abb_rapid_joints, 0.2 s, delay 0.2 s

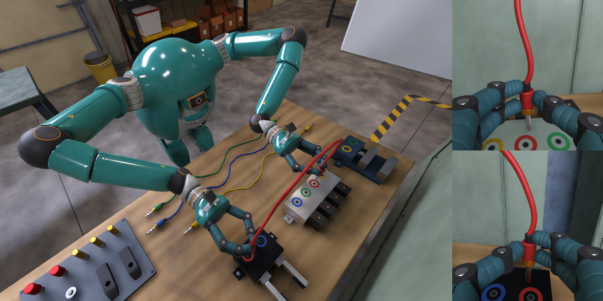R joints 121 80 -115 113 -16 -54 -147, 697 -264 116, 99 8 -7, 9 -99 8, 7, tips 0 -12 144, 12 12 146, -12 13 146. L joints 131 41 -115 103 7 -75 -148, 695 18 119, 99 -10 -6, -11 -99 -8, 8, tips 0 12 145, 12 -12 146, -12 -13 147. Torso joints 389. Base. Camera 787 -375 586, -52 42 -75, 68 73 -6
T_ROB_R: MoveAbsJ [121.0,79.7,-114.8,113.2,-16.0,-54.0,-147.3], vmax, fine, tool0;
T_ROB_R: g_MoveTo 7.1;
T_ROB_R: Set_thumb [0.0,-11.6,144.4];
T_ROB_R: Set_index [11.5,11.9,145.8];
T_ROB_R: Set_middle [-11.5,13.4,146.3];
T_ROB_L: MoveAbsJ [130.9,40.8,-115.4,103.2,7.3,-75.3,-147.7], vmax, fine, tool0;
T_ROB_L: g_MoveTo 7.7;
T_ROB_L: Set_thumb [0.0,12.4,144.9];
T_ROB_L: Set_index [11.5,-12.2,146.3];
T_ROB_L: Set_middle [-11.5,-12.7,146.6];
Set_torso [389.2];
Set_base [0.0,0.0,0.0];

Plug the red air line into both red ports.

T_ROB_R: MoveAbsJ [120.3,79.9,-114.6,113.4,-16.8,-54.2,-146.5], vmax, fine, tool0;
T_ROB_R: g_MoveTo 0.0;
T_ROB_R: Set_thumb [0.0,16.7,126.9];
T_ROB_R: Set_index [11.5,-10.5,134.4];
T_ROB_R: Set_middle [-11.5,-9.9,134.7];
T_ROB_L: MoveAbsJ [130.6,41.1,-115.6,103.3,6.9,-75.3,-147.5], vmax, fine, tool0;
T_ROB_L: g_MoveTo 0.0;
T_ROB_L: Set_thumb [0.0,-8.9,133.8];
T_ROB_L: Set_index [11.5,5.0,138.2];
T_ROB_L: Set_middle [-11.5,4.6,138.5];
